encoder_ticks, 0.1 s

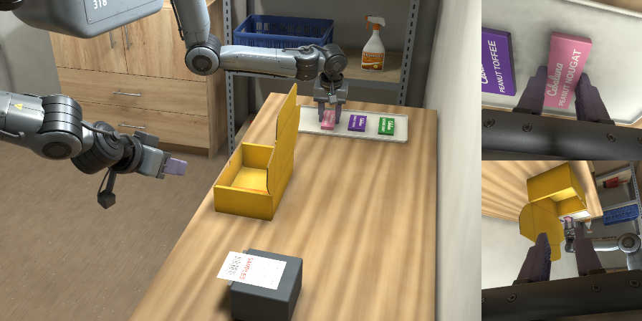R joints 55 79 -90 128 -29 15 41, 312 -158 229, 3 81 -58, -100 2 -1, 33. L joints -5 10 30 89 16 -88 63, 323 564 21, -7 20 -98, -95 -31 0, 39. Torso joints 559. Base. Camera 923 -836 784, -47 71 -52, 84 54 -2
2670,2944,1028,3502,1723,2223,2511,33,1994,2165,2389,3063,2231,1049,2762,39,559,0,0,2048

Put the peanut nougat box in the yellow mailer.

2670,2944,1028,3502,1723,2223,2511,33,1991,2167,2387,3074,2233,1038,2763,37,560,0,0,2048
